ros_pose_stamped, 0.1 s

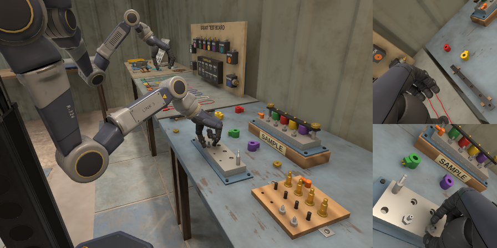R 478 -72 46, -1 0 -100, 99 -11 -1, 10, tips 15 29 124, 15 64 125, 7 44 66, -10 41 59, -22 40 54. L 439 347 251, 0 0 -100, -98 18 0, 39, tips 15 -20 124, 21 -75 125, 4 -74 125, -12 -75 122, -27 -77 109. Base. Camera 204 -688 425, 28 87 -41, 94 -33 -5
right_pose: {position: {x: 0.4777, y: -0.0724, z: 0.0463}, orientation: {x: -0.747, y: -0.665, z: 0.003, w: 0.001}}
right_gripper: {position: 0.0096}
right_thumb: {thumb_x: 0.0153, thumb_y: 0.0294, thumb_z: 0.1245}
right_index: {index_x: 0.0153, index_y: 0.0642, index_z: 0.1252}
right_middle: {middle_x: 0.0068, middle_y: 0.0438, middle_z: 0.0662}
right_ring: {ring_x: -0.0098, ring_y: 0.0410, ring_z: 0.0591}
right_little: {little_x: -0.0218, little_y: 0.0397, little_z: 0.0543}
left_pose: {position: {x: 0.4385, y: 0.3465, z: 0.2507}, orientation: {x: -0.641, y: 0.768, z: 0.001, w: 0.000}}
left_gripper: {position: 0.0393}
left_thumb: {thumb_x: 0.0146, thumb_y: -0.0199, thumb_z: 0.1244}
left_index: {index_x: 0.0209, index_y: -0.0745, index_z: 0.1250}
left_middle: {middle_x: 0.0041, middle_y: -0.0740, middle_z: 0.1251}
left_ring: {ring_x: -0.0124, ring_y: -0.0751, ring_z: 0.1217}
left_little: {little_x: -0.0273, little_y: -0.0774, little_z: 0.1094}
base: {forward: 0.0000, left: 0.0000, turn_left: 0.000}

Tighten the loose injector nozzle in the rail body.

right_pose: {position: {x: 0.4784, y: -0.0723, z: 0.0458}, orientation: {x: -0.594, y: -0.805, z: 0.001, w: -0.001}}
right_gripper: {position: 0.0106}
right_thumb: {thumb_x: 0.0148, thumb_y: 0.0287, thumb_z: 0.1245}
right_index: {index_x: 0.0151, index_y: 0.0641, index_z: 0.1251}
right_middle: {middle_x: 0.0068, middle_y: 0.0437, middle_z: 0.0707}
right_ring: {ring_x: -0.0099, ring_y: 0.0402, ring_z: 0.0635}
right_little: {little_x: -0.0208, little_y: 0.0384, little_z: 0.0571}
left_pose: {position: {x: 0.4387, y: 0.3465, z: 0.2507}, orientation: {x: -0.641, y: 0.768, z: 0.001, w: 0.001}}
left_thumb: {thumb_x: 0.0150, thumb_y: -0.0202, thumb_z: 0.1243}
left_index: {index_x: 0.0209, index_y: -0.0746, index_z: 0.1250}
left_middle: {middle_x: 0.0041, middle_y: -0.0742, middle_z: 0.1251}
left_little: {little_x: -0.0272, little_y: -0.0778, little_z: 0.1094}
base: {forward: 0.0000, left: 0.0001, turn_left: 0.000}
